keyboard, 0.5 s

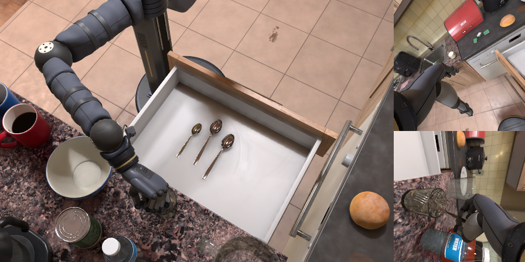R -141 907 200, -10 71 -69, 98 -5 -19, 0, tips 18 36 107, 19 53 108, 7 45 62, -10 43 56, -22 41 51. L 238 731 822, 0 100 0, -91 0 42, 96, tips 15 12 123, 21 -106 124, 4 -106 125, -13 -107 122, -28 -104 102. Camera 2063, -3 91 42, 100 3 0

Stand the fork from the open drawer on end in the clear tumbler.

R> f9 w1
